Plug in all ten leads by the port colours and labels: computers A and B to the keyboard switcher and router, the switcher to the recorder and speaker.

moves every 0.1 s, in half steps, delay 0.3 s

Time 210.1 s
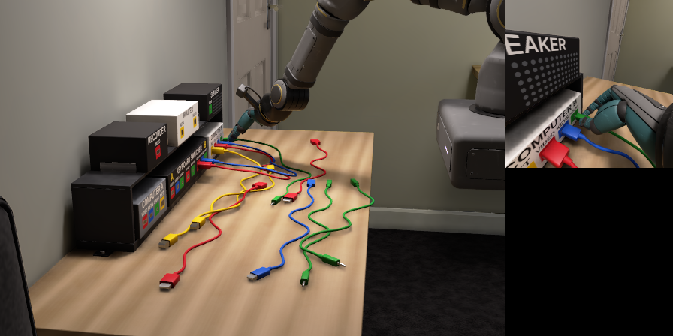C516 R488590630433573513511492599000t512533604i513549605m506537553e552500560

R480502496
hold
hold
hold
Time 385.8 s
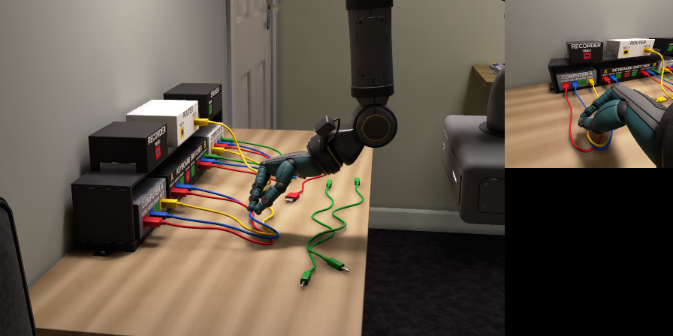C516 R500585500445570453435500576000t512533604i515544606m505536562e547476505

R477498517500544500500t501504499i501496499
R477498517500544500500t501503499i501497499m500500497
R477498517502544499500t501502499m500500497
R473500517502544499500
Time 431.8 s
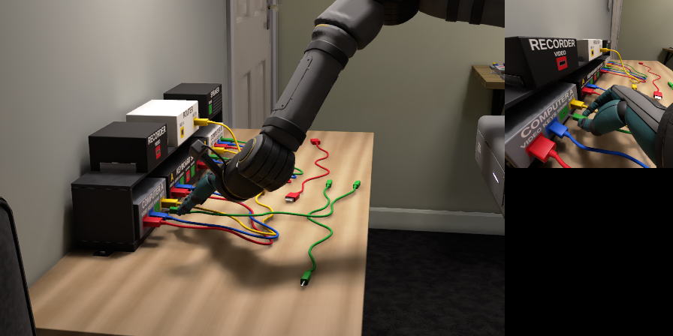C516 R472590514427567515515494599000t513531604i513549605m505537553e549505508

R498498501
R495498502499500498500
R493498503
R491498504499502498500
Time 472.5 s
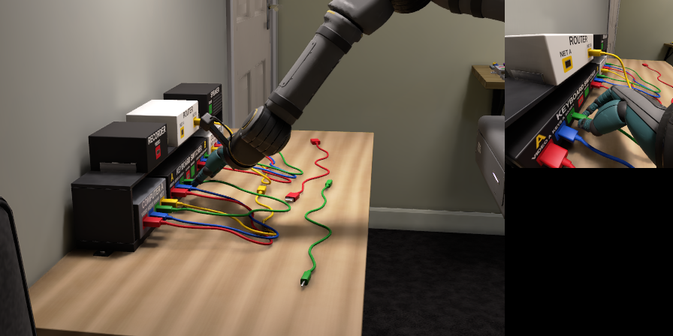C516 R474591550429569513518500598000t512531604i514547605m505538554e557502522

R488498499i507469481
R487500499
R487500499
R484500498
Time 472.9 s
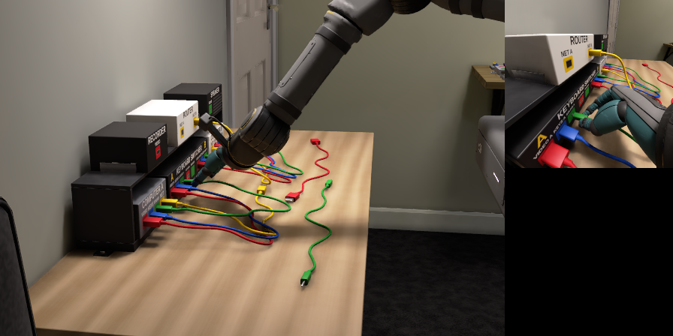C516 R474590550429569513518500598000t511532604i513547605m505538553e557503522

R482500499
hold
hold
hold
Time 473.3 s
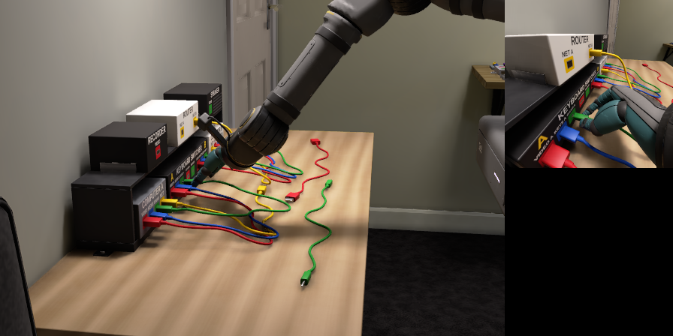C516 R473590551429570513519500598000t510532603i513548605m505538553e557503522

R485500496
R484502494
R483500492t510529483
R483498492
R483496492t508529484
R482494495
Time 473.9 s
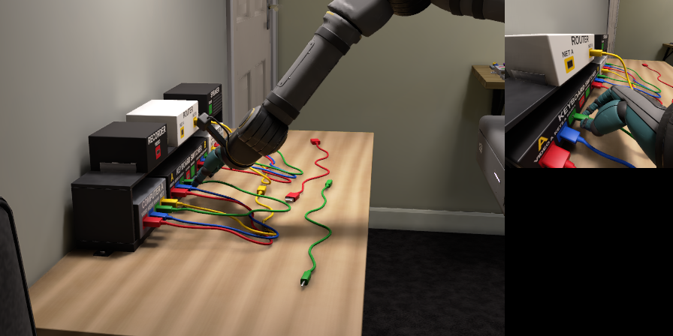C516 R473591551430570514519500598000t509533603i513548605m505538553e556503521

R483494497
R484496498
R485498500
R485500500
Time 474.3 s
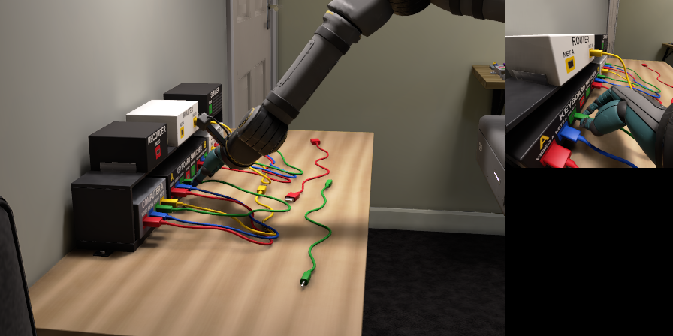C516 R473590550430570514519500598000t510533603i513548605m505538553e556503521

R484500498
R482500495
hold
hold
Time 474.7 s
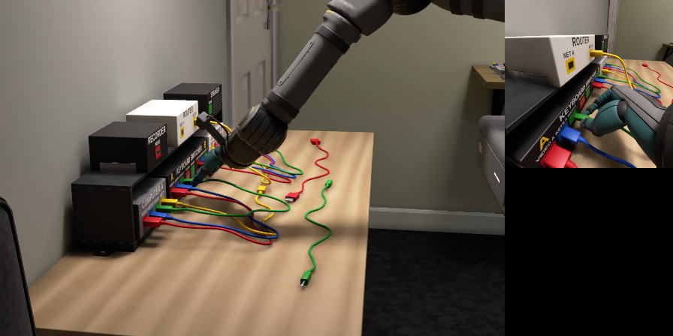C516 R473590551430570513519500598000t509533603i513548605m505538553e556503521

hold
R482500495
R481500493
hold
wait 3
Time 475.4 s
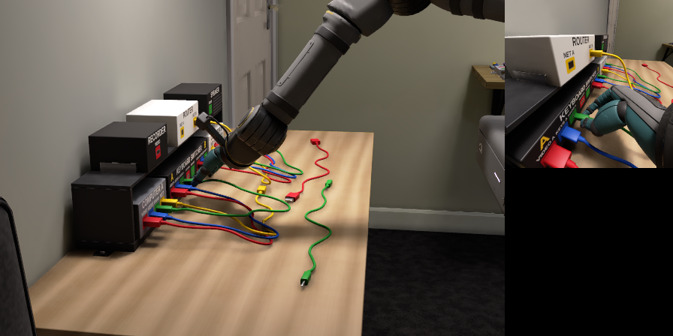C516 R473590550430570514519500598000t509533603i513548605m505538553e556503521

hold
R480502494
hold
R481502491
R480500489
R480498489
R479496492
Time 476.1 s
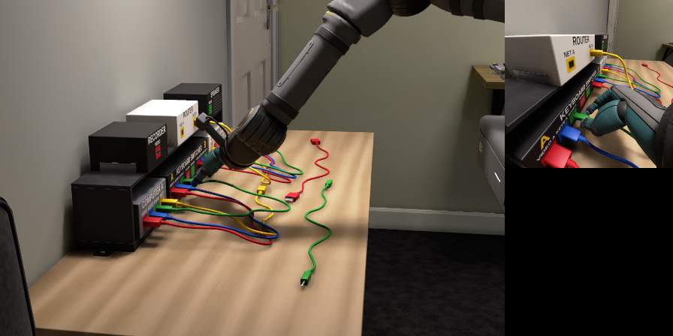C516 R473590550430570514519500598000t509533603i513548605m505538553e556503521

R482494495
R483496497
R484498498
R484500498
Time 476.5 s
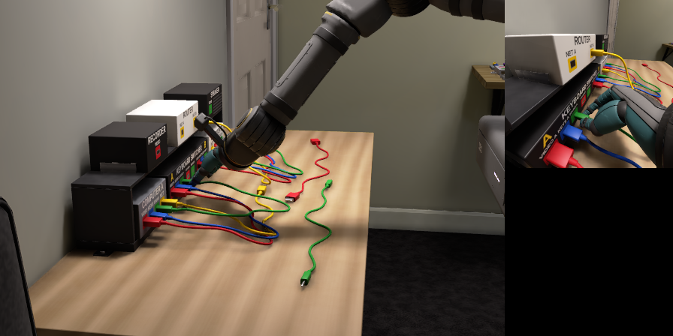C516 R473590550430570514519500598000t510533603i513549605m505538553e556504521

R483500497
R484500494
R485498491
hold
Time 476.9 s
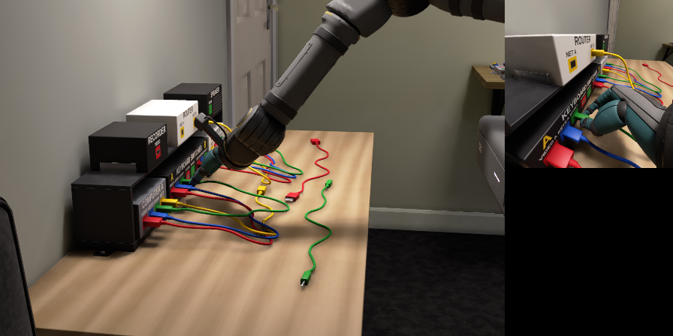C516 R472590550430570514519500598000t510533603i513548605m505538553e556504521

hold
R489498496t503515494i503482493
R495498498t500499500i500499500
Ri499501500
Rt500498500
R496500500t500498500i499501499
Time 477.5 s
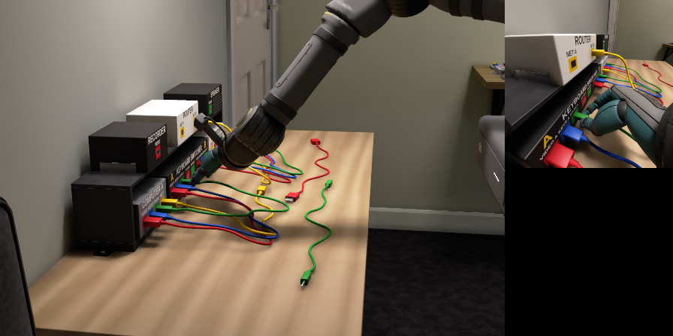C516 R472590550430570514519500598000t510533603i514549606m505538553e556504521

Rt500498500
Rt500498500i500500499
hold
Rt500497500
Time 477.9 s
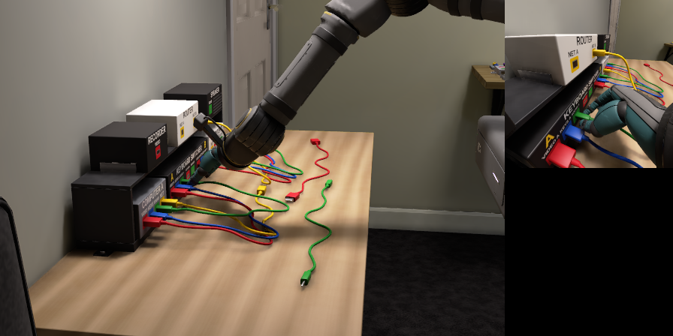C516 R472590550429569513518500598002t510531603i513552606m505538553e556503521

R500498500
R504494498t503494502m500499510
R510486498t503497502i501498500m500499507
R518472496t502497502i500499500
R529460496500502500500t501498501i500501500m500500502
R544450495500510500500t500497500i499502500m500500502
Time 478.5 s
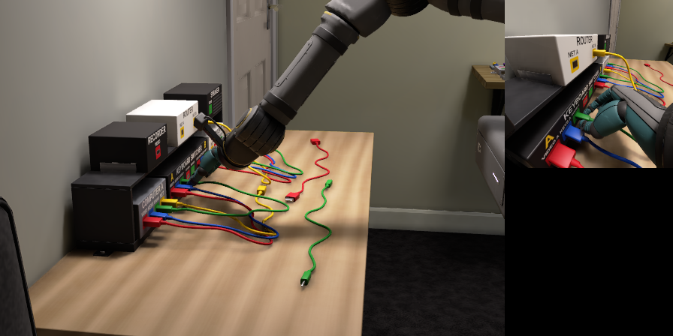C516 R472590550429569513518500598003t510530602i513553605m505538553e556503521

R557448496500522500500
R561460494500532500500m500500502
R558474498500538500500i500501500m500500501
R551488501500542500500
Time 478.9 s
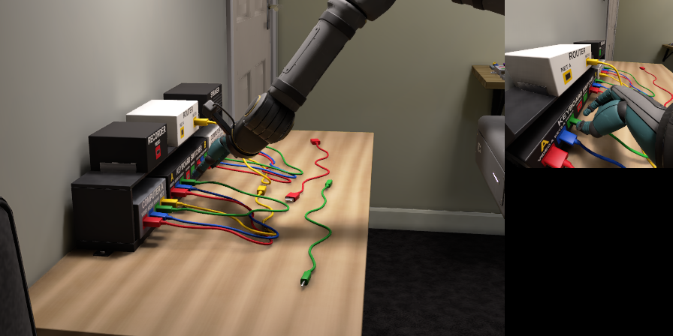C516 R477584549429569514520500598007t513526605i513553605m505537561e559495522

R546496504500544500500
R543500503499544498500
R543500503499544498500e493514499
R545500502499544498500e495516502
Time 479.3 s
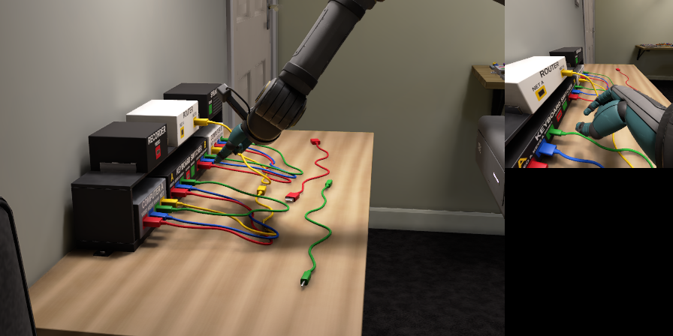C516 R487578549434569529540500592009t513524604i513554605m505537562e561489521

R543500503500544500500
R541500503502544499500
R541502503502544499500
R542502505500544500500
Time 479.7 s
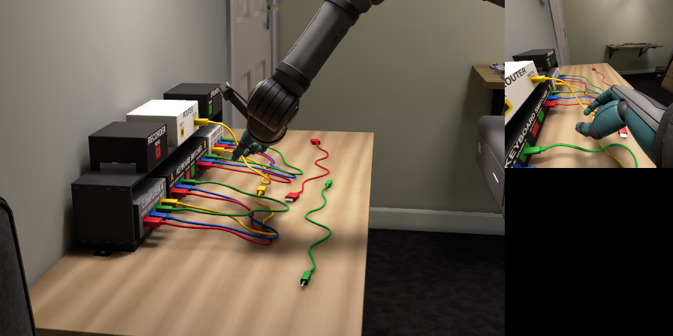C516 R495578550443569544561501579009t513524604i513555605m505537562e559491520

R542500505500542500500
R541500503500544500500
R541500503500544500500
R539500504500544500500
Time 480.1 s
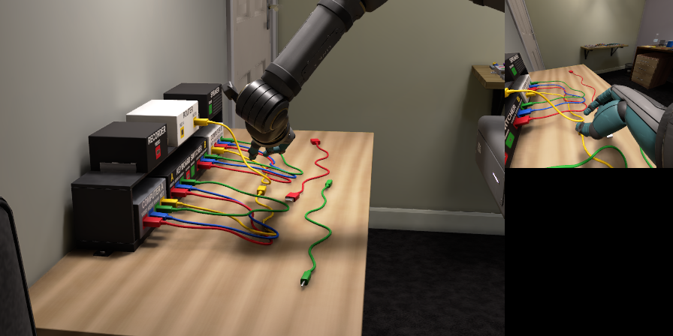C516 R503578551457569558581500559009t513524604i513555605m505537562e558494520

R540500506500542500500
R541500508500542500500
R541500508500542500500
R541500508500544500500
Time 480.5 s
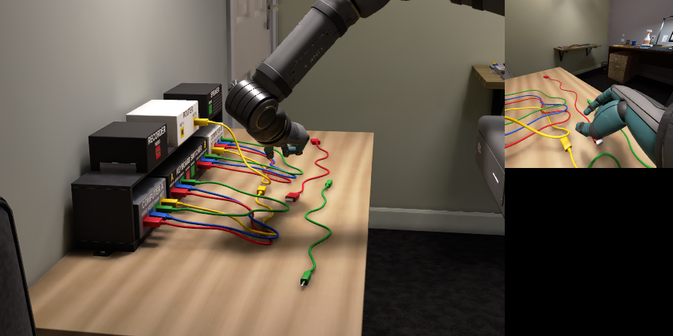C516 R511578552475569568594500535009t513524604i513555605m505537562e557497520

R540500506499544498500
R540502506499544498500
R541502508500542500500
R536508508500538500500
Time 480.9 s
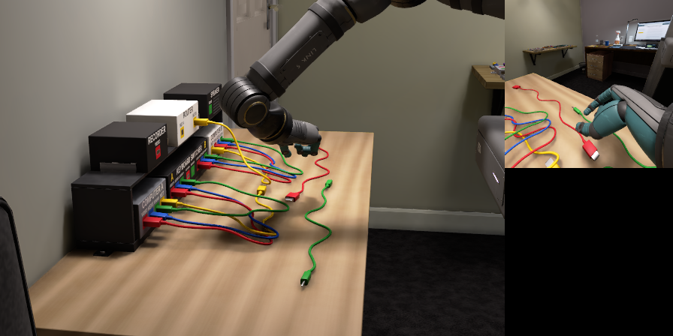C516 R520578553496569572600501505009t513524604i513555605m505537562e557500522

R532514507500534500500
R520516504500522500500
R511516504
hold
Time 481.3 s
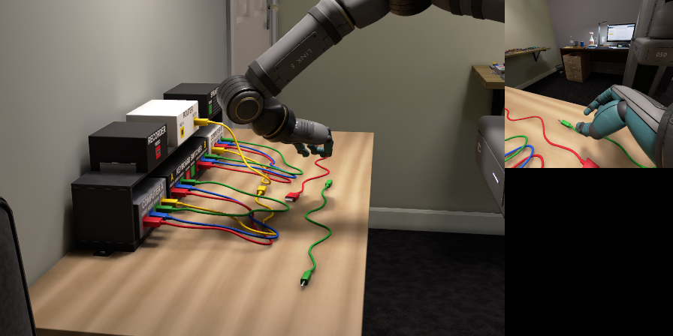C516 R528579554515569570598500479009t513524604i513555605m505537562e558503524

hold
R500500500
hold
hold
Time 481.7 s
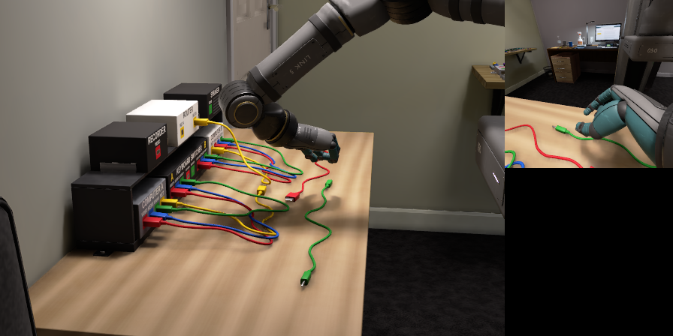C516 R531582555522569569595500469009t513524604i513555605m505537562e559506525

R503506507
R506514517
R510526533
R514538546
R519546553
R519550553
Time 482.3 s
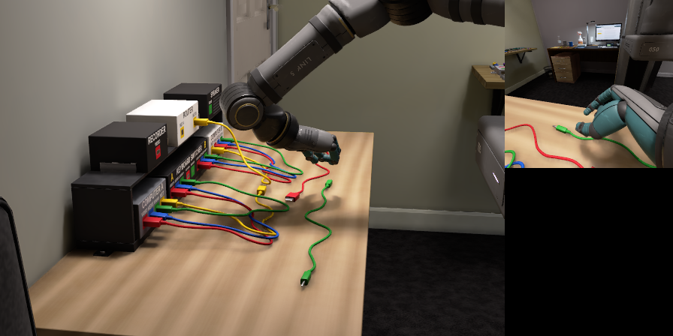C516 R532583556522569569595500469009t513524604i513555605m505537562e559507526

R513546538
R507542521
R502532505
R501520502
